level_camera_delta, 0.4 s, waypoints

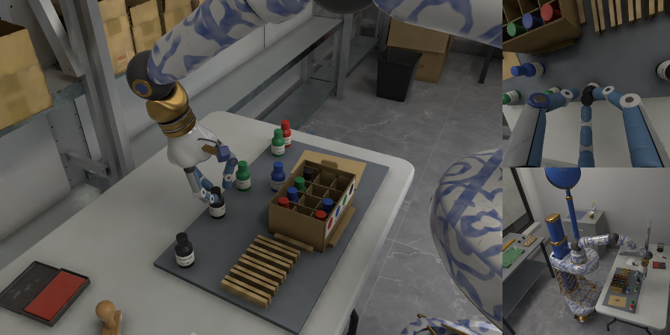R -80 505 635, 31 95 8, -90 32 -28, 25, tips 0 -21 146, 17 10 146, -18 10 146. Base. Camera 1147, -1 59 81, 100 3 0

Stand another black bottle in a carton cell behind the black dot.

R500504500500500501476t500508497i489494495m510494495 B500500500
